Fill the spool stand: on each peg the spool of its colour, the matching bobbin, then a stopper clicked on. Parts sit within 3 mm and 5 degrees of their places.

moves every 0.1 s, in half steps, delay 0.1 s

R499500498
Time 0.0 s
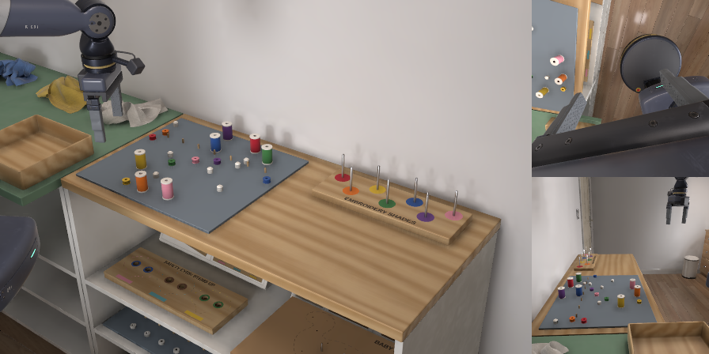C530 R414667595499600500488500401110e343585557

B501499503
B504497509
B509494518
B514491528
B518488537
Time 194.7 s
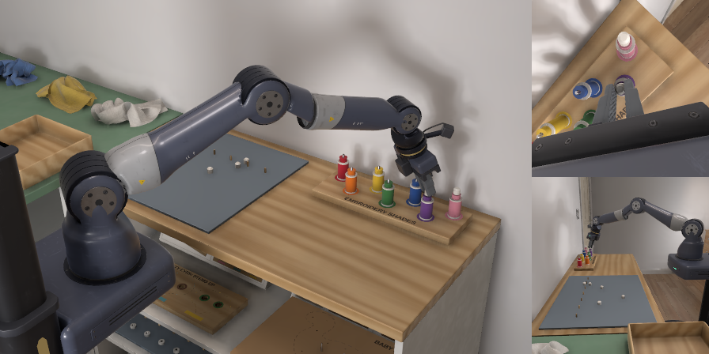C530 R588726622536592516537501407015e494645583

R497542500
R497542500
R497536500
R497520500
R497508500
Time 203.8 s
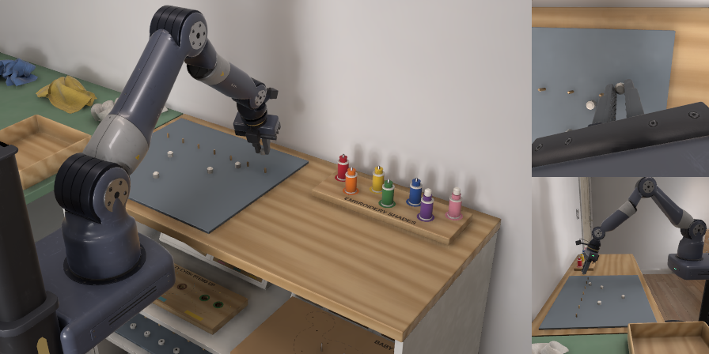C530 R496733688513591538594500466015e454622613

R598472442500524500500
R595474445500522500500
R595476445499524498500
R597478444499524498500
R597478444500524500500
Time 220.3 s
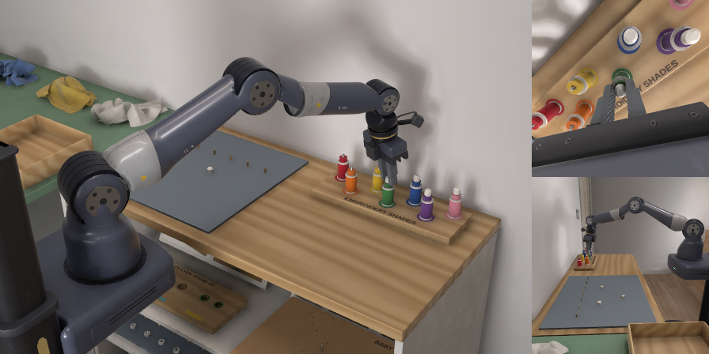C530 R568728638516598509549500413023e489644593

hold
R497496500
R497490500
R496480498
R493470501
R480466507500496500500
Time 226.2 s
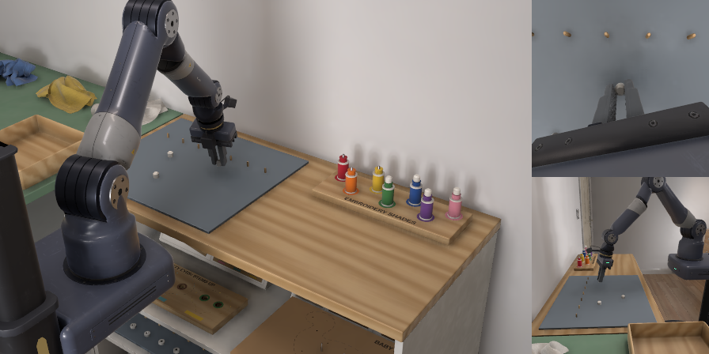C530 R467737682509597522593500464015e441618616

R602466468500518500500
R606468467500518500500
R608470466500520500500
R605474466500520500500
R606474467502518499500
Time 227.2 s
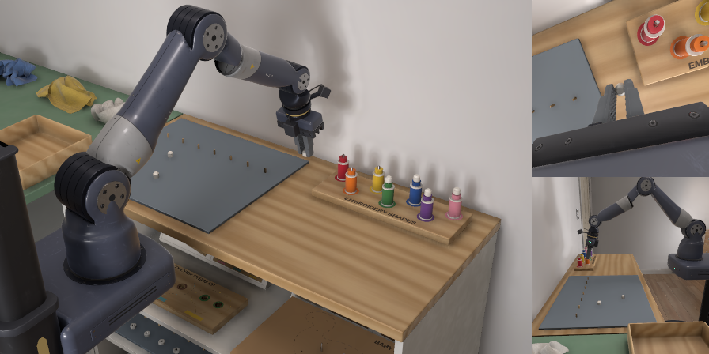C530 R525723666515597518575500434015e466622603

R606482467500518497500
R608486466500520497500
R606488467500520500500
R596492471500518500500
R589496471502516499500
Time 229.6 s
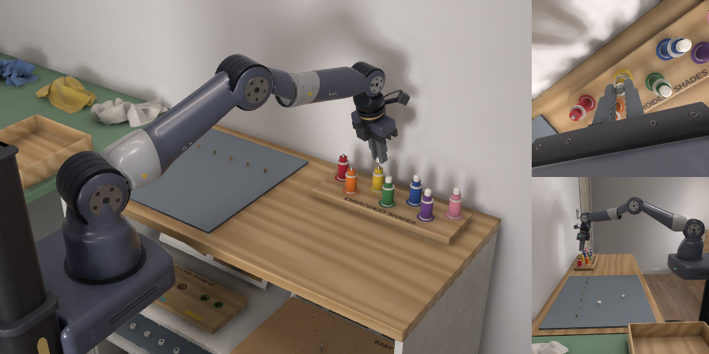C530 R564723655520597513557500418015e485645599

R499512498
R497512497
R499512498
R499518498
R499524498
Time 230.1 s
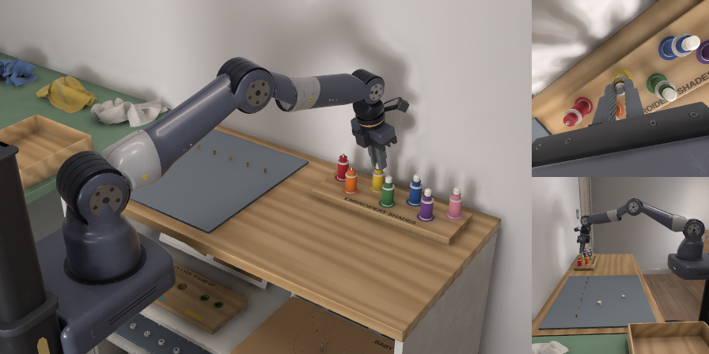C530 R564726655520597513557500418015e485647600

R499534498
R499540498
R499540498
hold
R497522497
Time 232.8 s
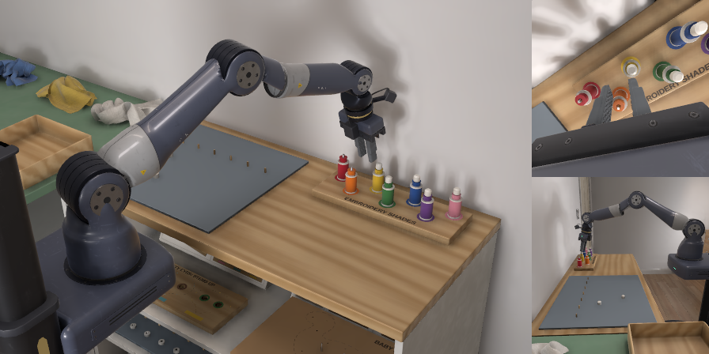C530 R551721657519597515563500422026e477631600

R388502520498480501500
R388504520498478501500
R388506520498478501500
R386508521498478501500
R386508521498480501500
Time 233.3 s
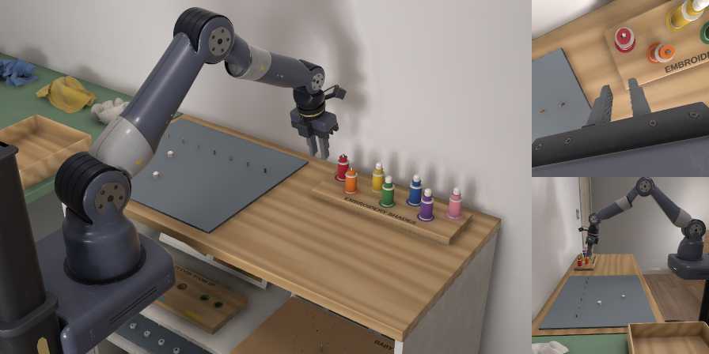C530 R521722662515597517577500436026e462618602

R388510520500480503500
R387510518500480503500
R389510518498480501500
R386512521498478501500
R389512518498478501500
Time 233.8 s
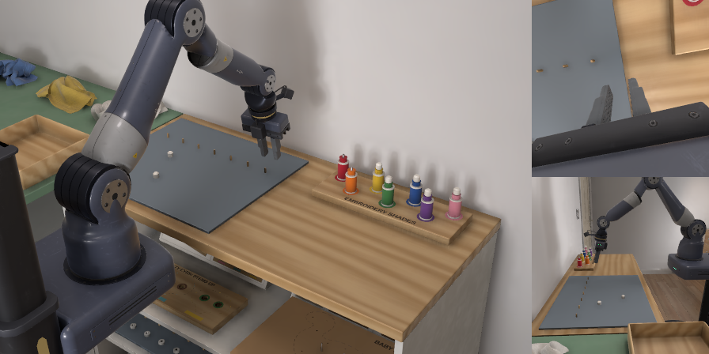C530 R493725667511598518587500450026e451612604

R387514518498480501500
R388514520498480501500
R389514518498480501500
R388516520500478503500
R389516518500478503500
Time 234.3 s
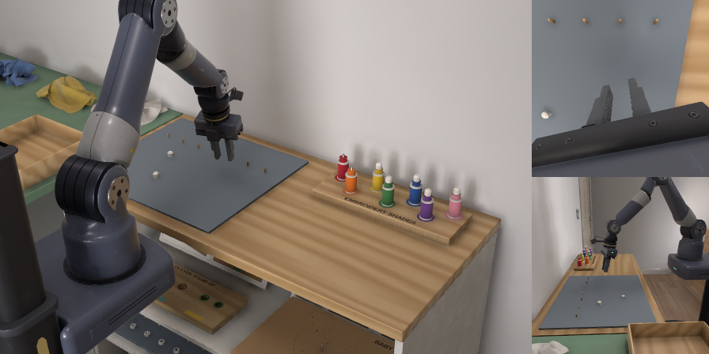C530 R460729673507598518595499470026e435609610

R389520518498480501500
R389520518498480501500
R394522517498480501500
R402522515498482501500
R417524513498484501500
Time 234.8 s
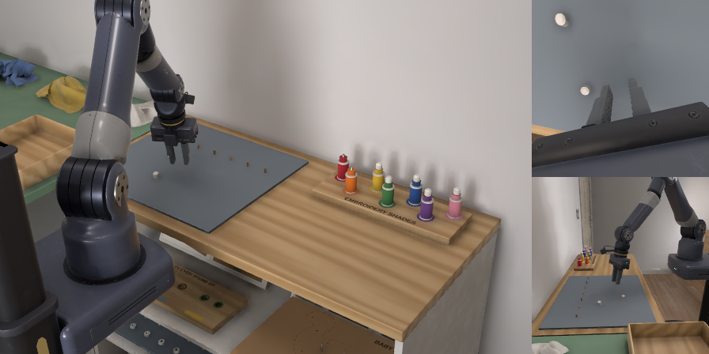C530 R434735677503598518599500487026e424611614

R440522510501488502500
R463516506501492502500
R484510500
R494506500
hold
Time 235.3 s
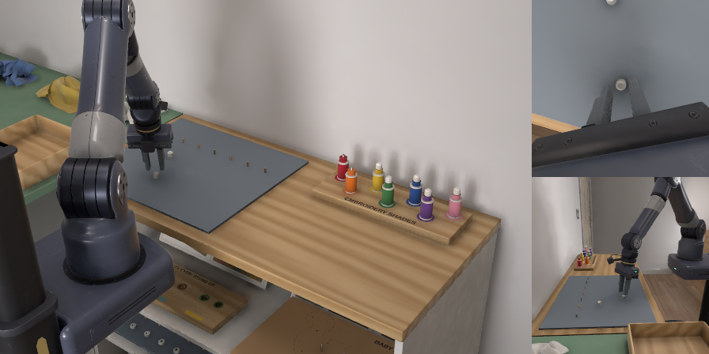C530 R419740680501598517600500496026e417615619

hold
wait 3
R503498497
hold
R503498497
hold
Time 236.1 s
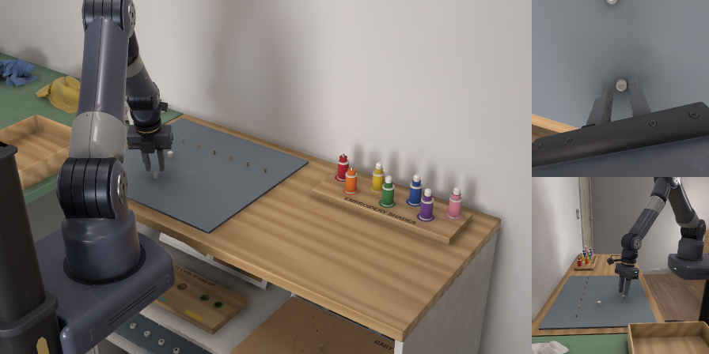C530 R419740680500598517600500496026e418615619

hold
R500506497
R500514497
R500518497
R500518497
R500514497
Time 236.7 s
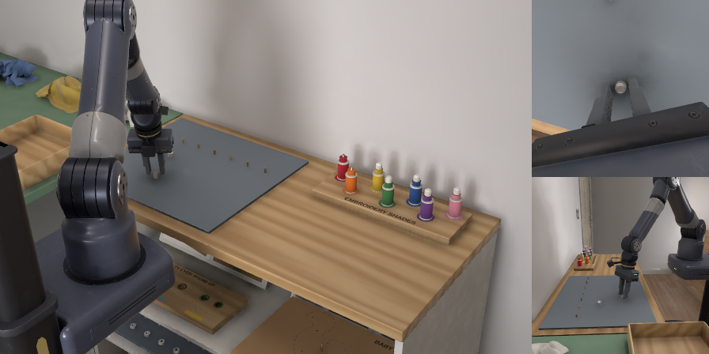C530 R419744680500598517600500496026e418617621

hold
R502502499
R502500499500500500474
hold
hold
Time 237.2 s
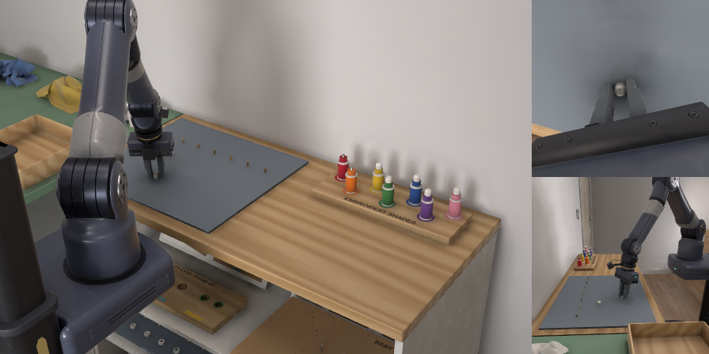C530 R419745680501598517600500496016e418618622

hold
R500496497
R500494497
R503490497
R513478494500502500500
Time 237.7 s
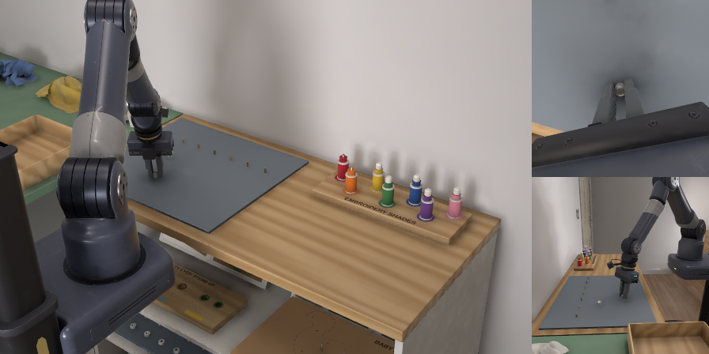C530 R419745680501599517600500496015e418618621

R528468492500506500500
R552464487500510500500
R577466482500514500500
R594468477500518500500
R600470475500520500500
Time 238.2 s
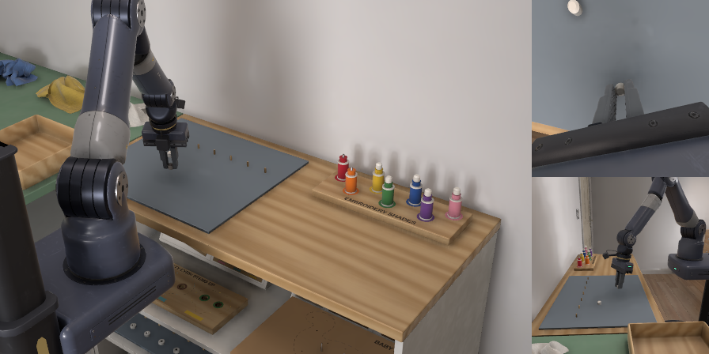C530 R435736676502599517599501486015e426612615

R604472477500522500500
R605474476499522498500
R605476476500520497500
R607476474502520499500
R607478474500522500500
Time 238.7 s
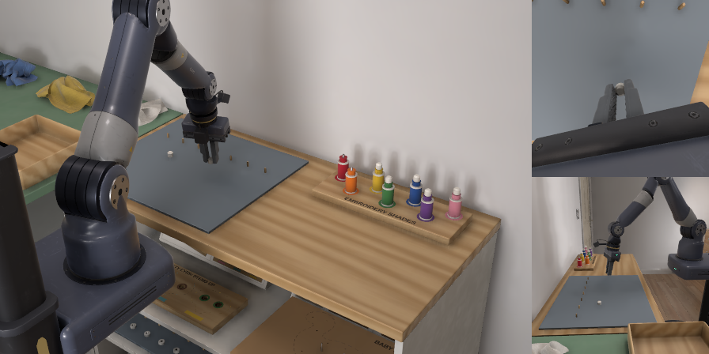C530 R461730671505598517595500469015e436610610

R605478476499522498500
R605480476499522498500
R605480476500520500500
R604482474500520500500
R604482474502520499500
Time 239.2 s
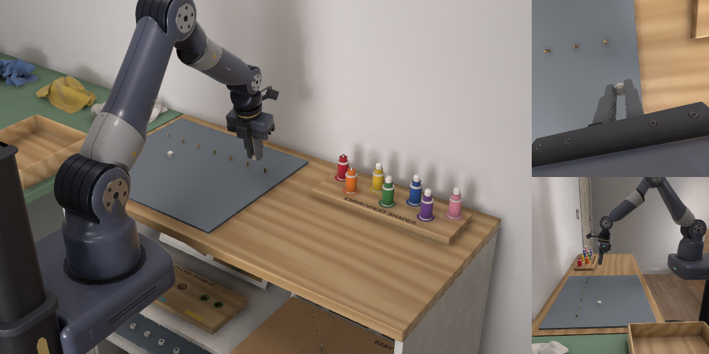C530 R492724665508599515586501449015e451611604

R605484476502522499500
R604484477499522498500
R603486475499520498500
R606486473500520500500
R604488474502520499500
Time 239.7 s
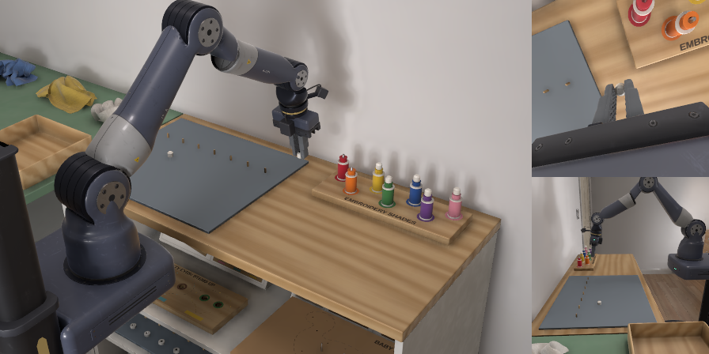C530 R520721659511599513574500433015e464618601

R603490475500522497500
R592496479499520498500
R582498479500516500500
R562504484502512499500
R541506489502508499500
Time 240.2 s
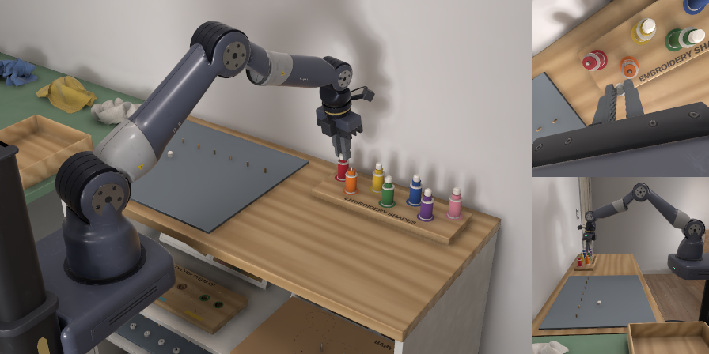C530 R544720654513599511563500422015e476629599

R522506495
R506506498500502500500
R500502500
hold
hold
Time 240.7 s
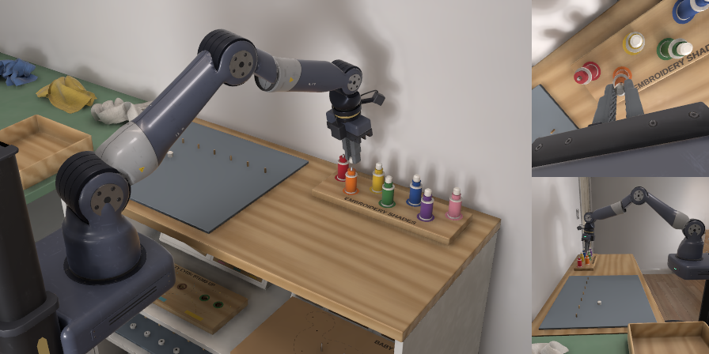C530 R547721654513599511561500421015e477632599

hold
hold
hold
R496498498
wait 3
R499506498
R499516498
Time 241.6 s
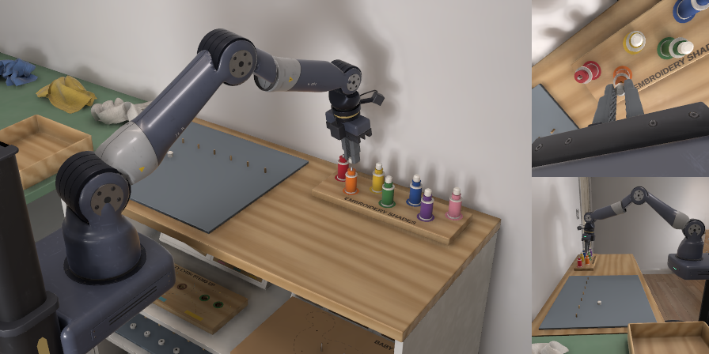C530 R547722654513599511561500421015e477632599

R499518498
R499514498
R499512498
R499512498
R499518498
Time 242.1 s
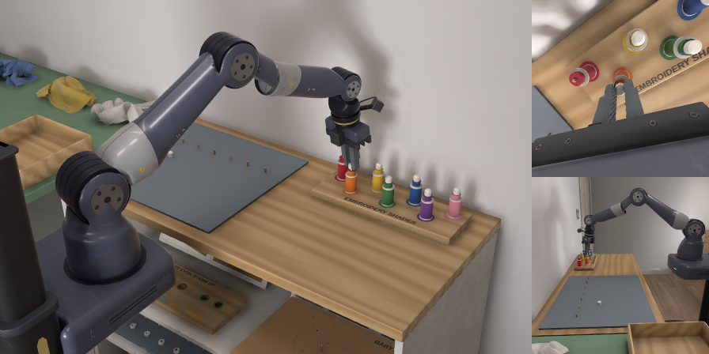C530 R547726654513599511561500421015e478634600

R499524498
R499530498
R499538498
R499538498
R497530497
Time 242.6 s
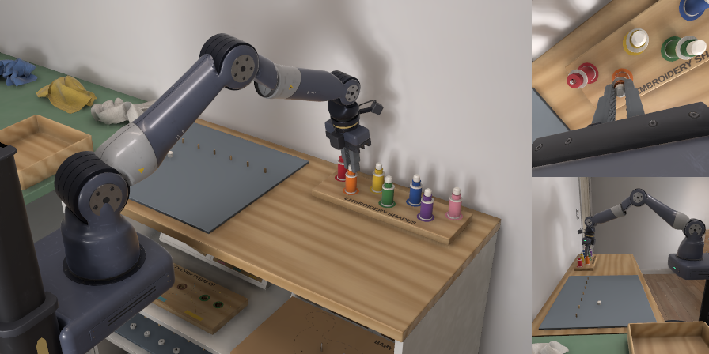C530 R547728654515598511561500421015e479634600

R497520497
R497510497
R497502497
R497496497
R499494498
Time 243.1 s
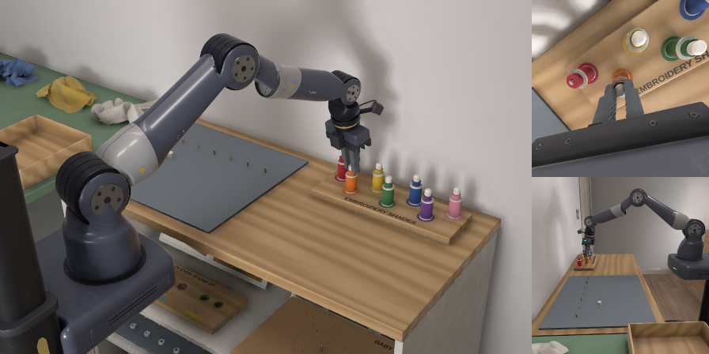C530 R547728654514598511561500421015e478634600

hold
hold
R499494498500500500511
hold
hold
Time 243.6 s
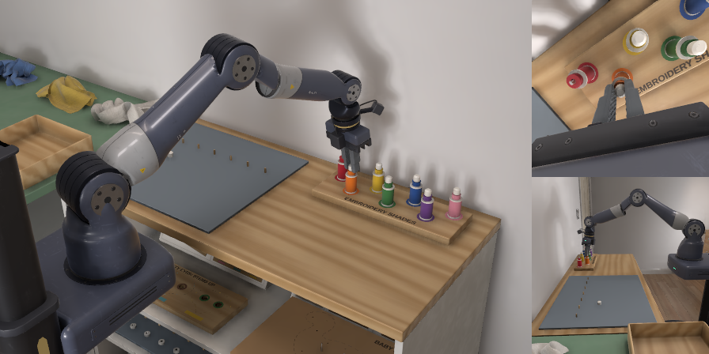C530 R547727654514598511561500421024e478634600

hold
R499496498
R499492498
R497482500
R493472501
R474470509500496500500
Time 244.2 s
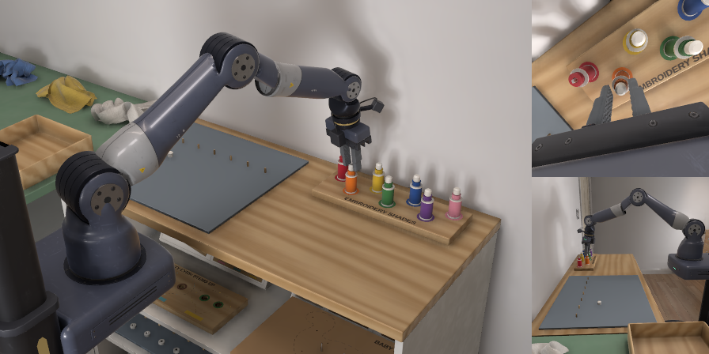C530 R547726654513599511561500421026e478633600

R447478521500490500500
R422488535500484500500
R406496544500480500500
R397500546500480500500
R396504547500480500500
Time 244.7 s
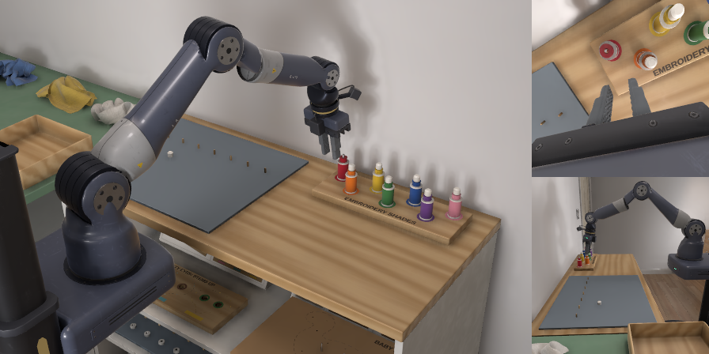C530 R529721662512598512570500429026e467623603

R396506547500478500500
R397508546500478500500
R397508546501480502500
R397510546501480502500
R397510546500480500500
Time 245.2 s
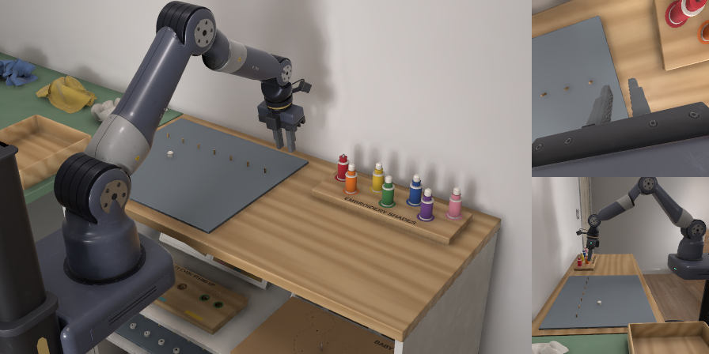C530 R503723673510598514582500442026e456619608

R397512546500480500500
R397514546501480502500
R397514546501478502500
R399514545500478500500
R399516545500480500500
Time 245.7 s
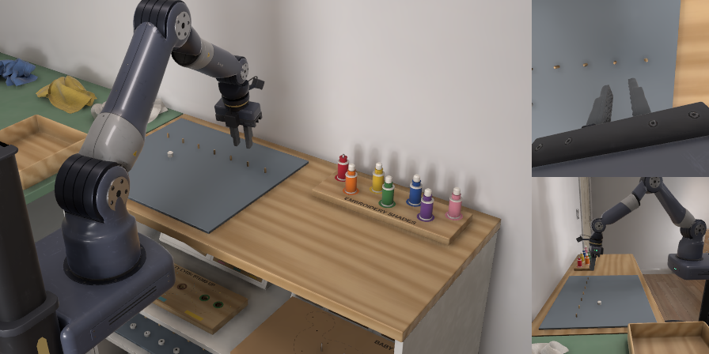C530 R473727687507598516592500461026e441619617

R399516545501480502500
R402518545501480502500
R399520545500480500500
R400520543500480500500
R405522542501480502500
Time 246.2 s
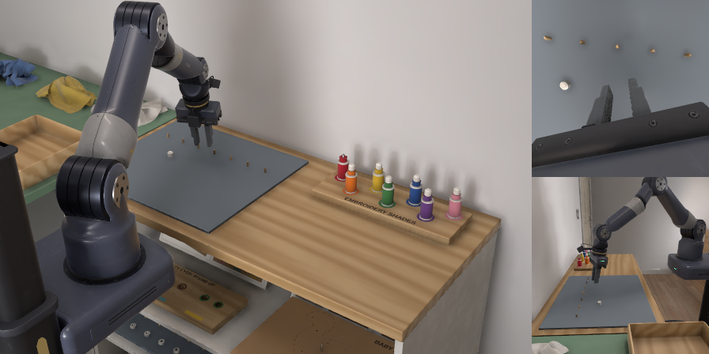C530 R445733700504599516598499479026e428624625

R415524539501482502500
R433524529501486502500
R449522520501490502500
R471516512500494500500
R487510503
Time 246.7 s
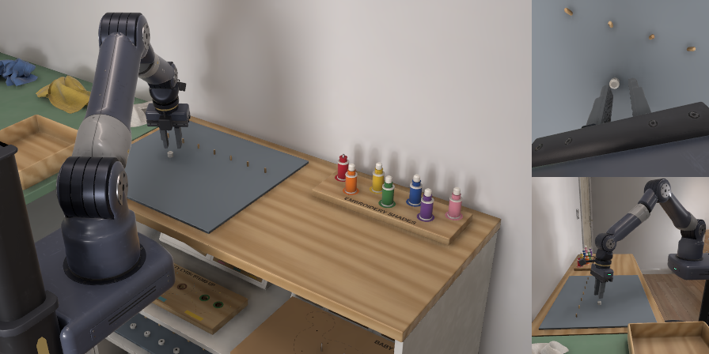C530 R426739708501599517600500492026e420632631

R497502500
hold
R500498497
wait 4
R503498497
hold
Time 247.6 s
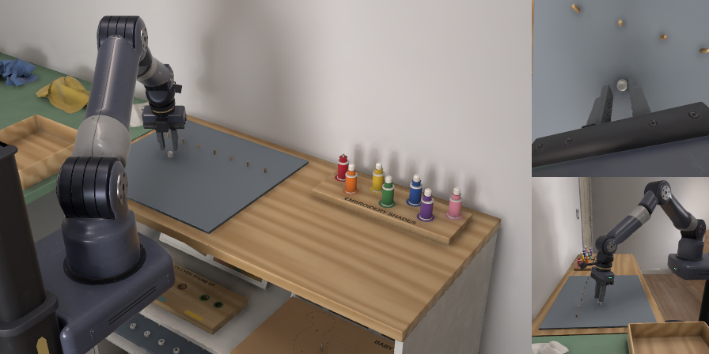C530 R425740709501599517600500493026e420632631

hold
R500498497
hold
R500500497
R500506497
R500512494
R502518496
R500518497
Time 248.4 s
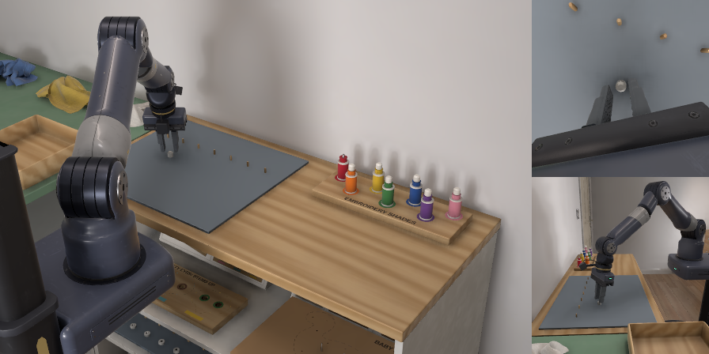C530 R425742708501599517600500493026e420633631

R500512500
R500504497
R500502497
hold
R500498497501500502474
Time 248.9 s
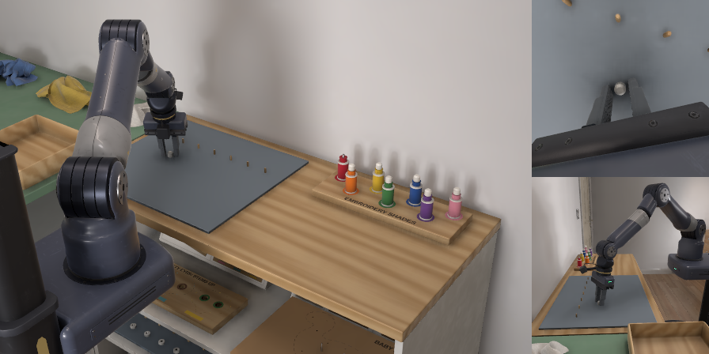C530 R426745708501599517600500493026e421635632

hold
hold
hold
hold
R502494499
R503488497
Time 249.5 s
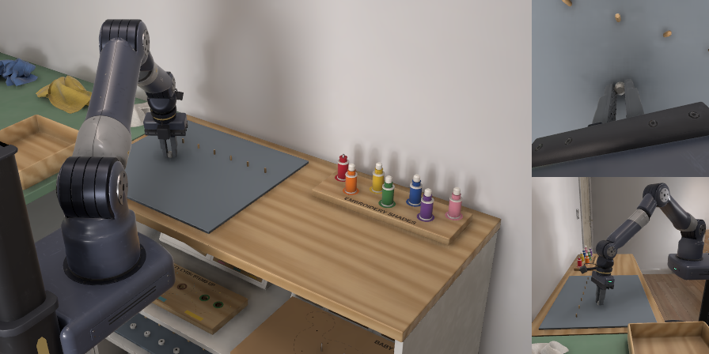C530 R426745708501598517600501493015e421634632

R513476494500502500500
R529466488500506500500
R556460479500510500500
R577464471500514500500
R595466466500518500500
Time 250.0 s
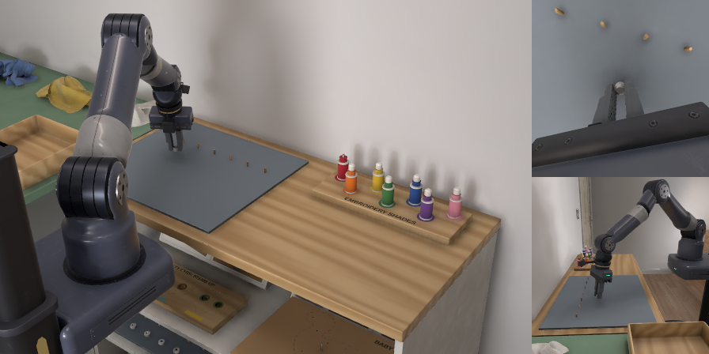C530 R434738705502598517599501487015e426628628

R602468465499518498500
R605470463499518498500
R602472462500520500500
R604474461500520500500
R605474463502520499500
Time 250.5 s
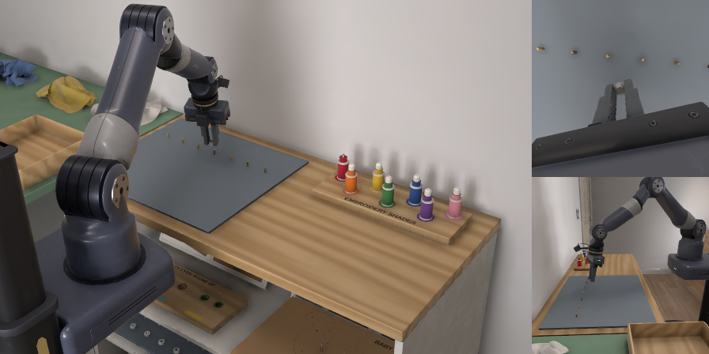C530 R459731698504599516596501472015e437624622

R605476463500520497500
R607478461499520498500
R602480462500518500500
R602480462500518500500
R607480461500520500500
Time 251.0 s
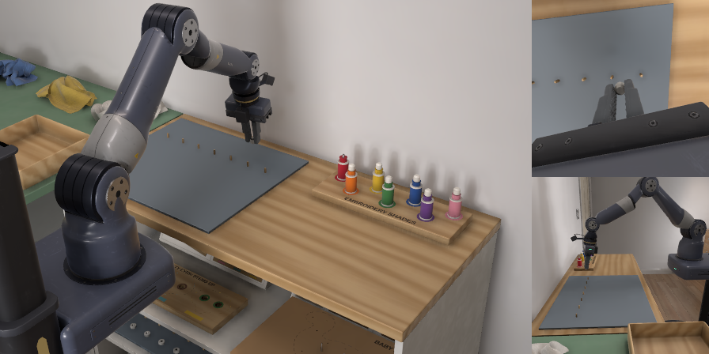C530 R490725687508599515588500453015e452623615

R605482463500520500500
R607482461502520499500
R604484461500520497500
R605486463499520498500
R603488464500520500500
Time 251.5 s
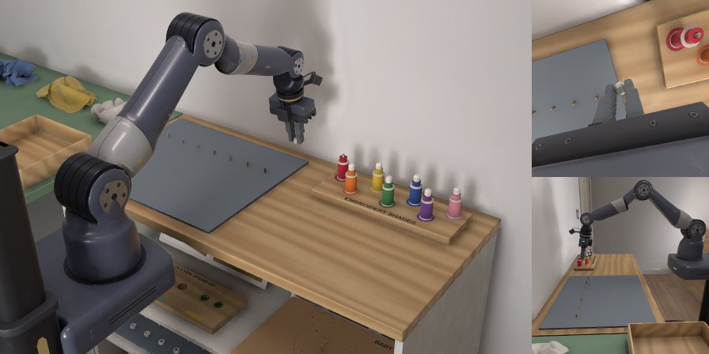C530 R519720678511598514578500438015e465629610

R596494465500518500500
R586498468502516499500
R564504477502512499500
R541506483500508500500
R521508490
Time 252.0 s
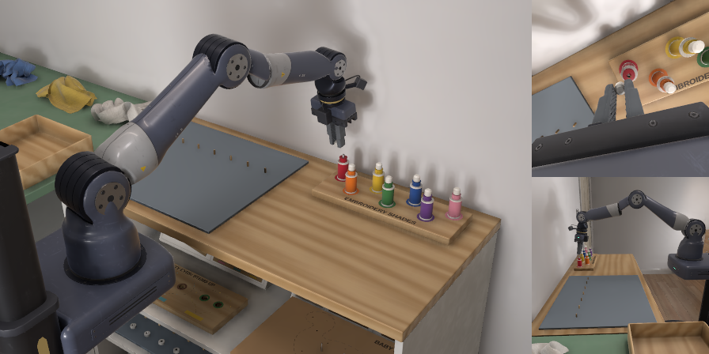C530 R541720671512598512569501427015e476639608

R509506495
hold
hold
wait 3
R497498500
R496498501
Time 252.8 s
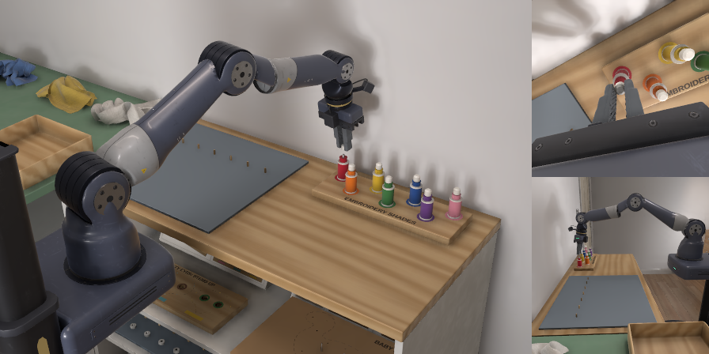C530 R543721670512599512568500427015e476641608

hold
hold
hold
R499508496
R499516496
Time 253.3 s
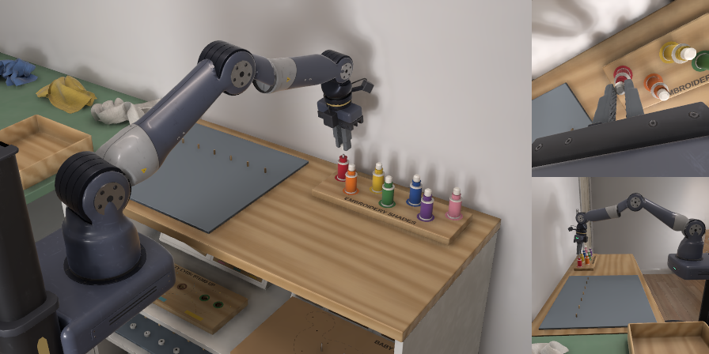C530 R543721670512599512568500427015e476641608

R499518496
R499514498
R499512498
R499512498
R499518498
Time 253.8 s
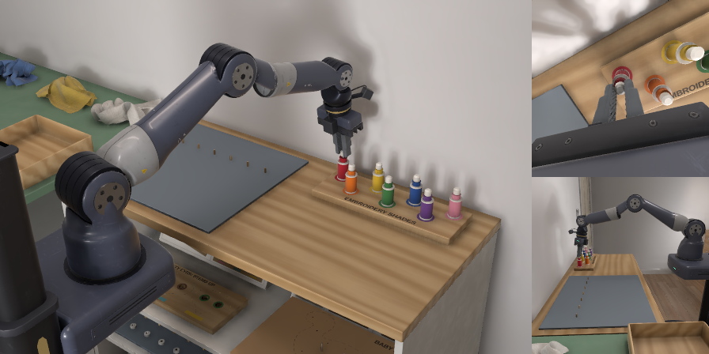C530 R543726670512599512568500427015e477642608

R499524498
R499532498
R499540498
R499538498
hold
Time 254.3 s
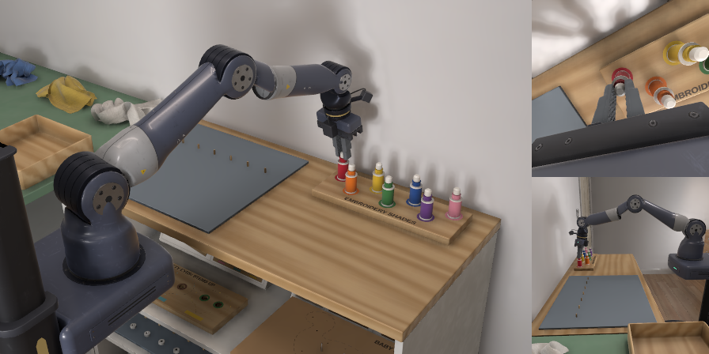C530 R543728670513598513568500427015e477643608

R497522497
R497510497
R497502497
R497494497
hold
hold
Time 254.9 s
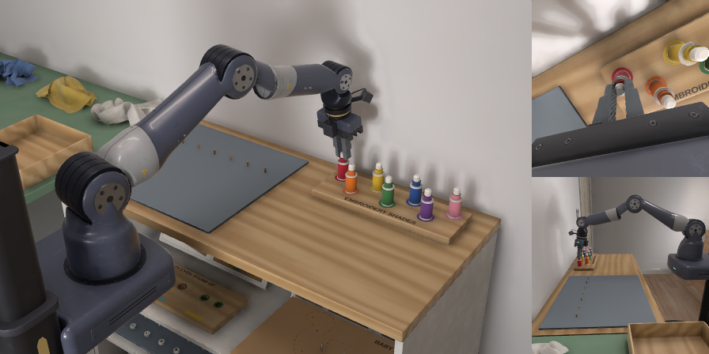C530 R543728670512599512568500427015e477643608

R499494498500502500511
hold
hold
R497498497
hold
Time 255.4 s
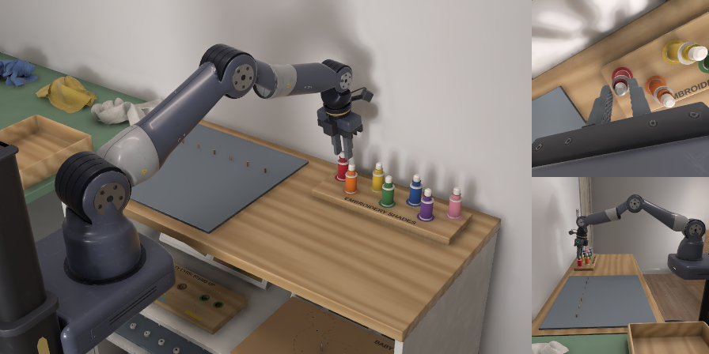C530 R543727670513598512567500426026e477643608

R500492497
R500484497
R499462498
R498438494500500500540
R494414481500500500540
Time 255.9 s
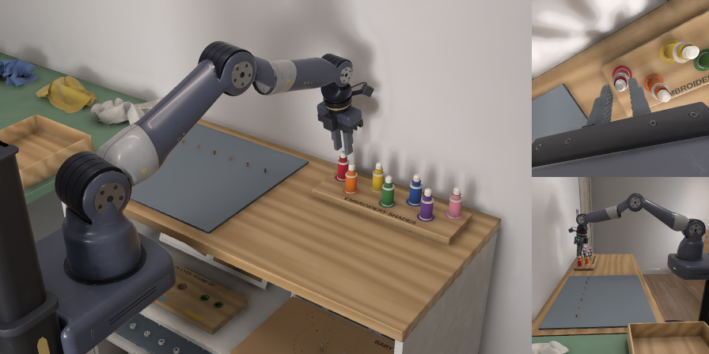C530 R543722670512599512567500426026e476641608

R490408461500502500540
R485418434500508500540
R481438413500512500540
R479460408500512500540
R480476415500510500540
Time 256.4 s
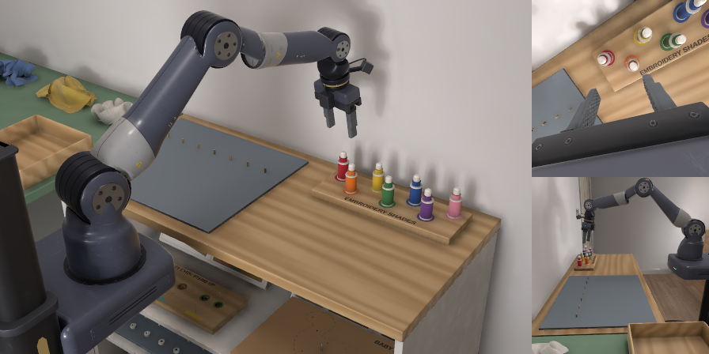C530 R539701652514598511562500421073e469617595

R483490431500508500537
R488494449
R492498470498502501500
R495498485498502501500
R498500494
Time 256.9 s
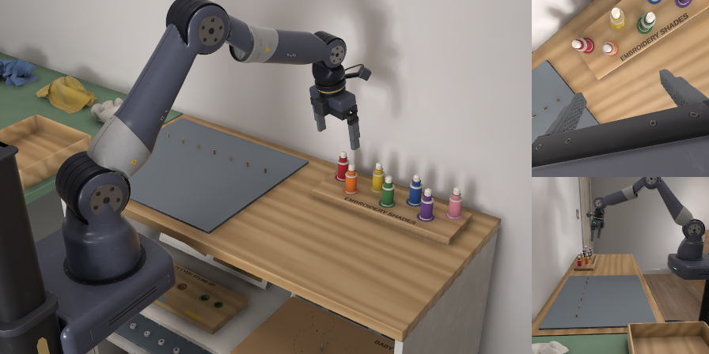C530 R536700640514599510559500419110e465610588

hold
hold
R499498498
hold
hold
